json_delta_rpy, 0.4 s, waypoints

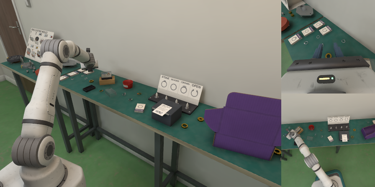R 787 344 905, 60 56 -58, 68 -73 0, 38. Base. Camera -222 -592 1442, 77 41 -50, 45 -89 -3

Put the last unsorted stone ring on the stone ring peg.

{"arm": {"position": {"x": 5.2, "y": 64.1, "z": -60.3}, "rotation": {"roll": -4.1, "pitch": 4.4, "yaw": -1.5}}}
